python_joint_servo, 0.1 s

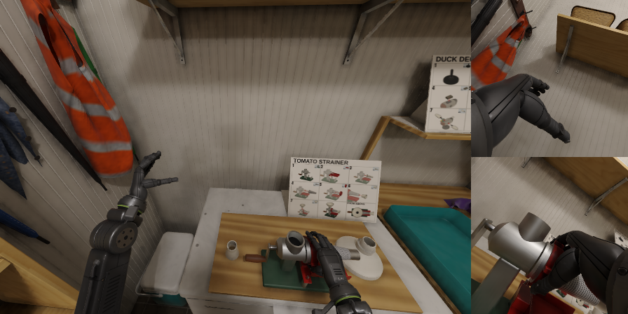R joints 1 69 -56 134 -60 -58 114, 412 -211 167, 72 16 -67, 68 -1 73, 80, tips 13 -4 104, 19 90 104, 3 87 105, -10 85 102, -24 85 88. L joints -1 14 13 133 34 -25 51, 508 243 400, 77 -63 0, -53 -64 -55, 81, tips 13 10 103, 18 -89 104, 3 -90 105, -11 -90 102, -24 -88 86. Torso joints 843. Base. Camera 140 6 684, 84 6 -54, 7 -100 0
right.servo_j([0.019, 1.209, -0.975, 2.346, -1.049, -1.006, 1.989])
right.gripper.move(0.080)
right.move_thumb(0.013, -0.004, 0.104)
right.move_index(0.019, 0.090, 0.104)
right.move_middle(0.003, 0.087, 0.105)
right.move_ring(-0.010, 0.085, 0.102)
right.move_little(-0.024, 0.085, 0.088)
left.servo_j([-0.014, 0.243, 0.220, 2.318, 0.599, -0.429, 0.882])
left.gripper.move(0.081)
left.move_thumb(0.013, 0.010, 0.103)
left.move_index(0.018, -0.089, 0.104)
left.move_middle(0.003, -0.090, 0.105)
left.move_ring(-0.011, -0.090, 0.102)
left.move_little(-0.024, -0.088, 0.086)
torso.move(0.843)
base.move(0.000, 0.000, 0.000)

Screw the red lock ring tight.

right.servo_j([0.186, 1.291, -0.935, 2.464, -0.368, -0.962, 1.681])
right.gripper.move(0.065)
right.move_thumb(0.012, 0.001, 0.105)
right.move_index(0.017, 0.083, 0.106)
right.move_middle(0.003, 0.086, 0.105)
left.servo_j([-0.011, 0.242, 0.219, 2.317, 0.597, -0.431, 0.882])
